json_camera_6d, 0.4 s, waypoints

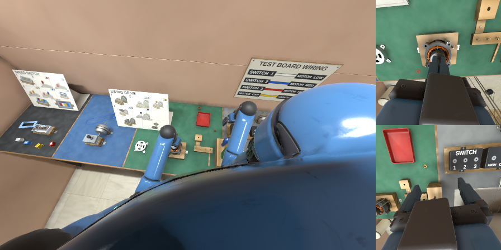R 280 -9 797, 0 29 96, 100 2 -1, 94. L -88 124 807, 3 40 92, 93 33 -18, 8. Base. Camera 1740, 0 -49 -87
{"right": {"position": [0.280, -0.009, 0.797], "rotation": [0.017, -0.956, 0.294, 1.000, 0.016, -0.006], "gripper": 0.094}, "left": {"position": [-0.088, 0.124, 0.807], "rotation": [0.371, -0.858, 0.356, 0.928, 0.328, -0.176], "gripper": 0.008}, "base": [0.000, 0.000, 0.000]}

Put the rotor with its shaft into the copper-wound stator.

{"right": {"position": [0.280, -0.009, 0.797], "rotation": [0.017, -0.956, 0.294, 1.000, 0.016, -0.005], "gripper": 0.094}, "left": {"position": [-0.088, 0.136, 0.829], "rotation": [0.371, -0.858, 0.357, 0.928, 0.328, -0.176], "gripper": 0.000}, "base": [0.000, 0.000, 0.000]}
